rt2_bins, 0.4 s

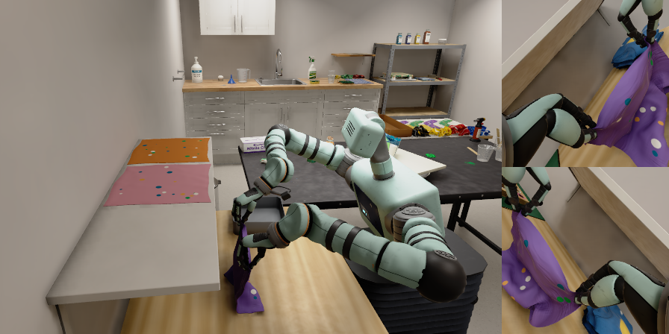R 598 49 939, 21 5 -98, 94 25 22, 0, tips 13 34 105, 17 45 106, 2 40 106. L 598 253 937, 21 -5 -98, -94 26 -22, 0, tips 12 -31 104, 19 -42 105, 2 -41 105. Base. Camera 673 964 1504, -11 -92 -38, -99 11 0

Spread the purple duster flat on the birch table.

0 128 128 152 128 128 128 255 128 128 128 128 128 128 128 128 128 128 128 152 128 128 128 255 128 128 128 128 128 128 128 128 128 128 128 128
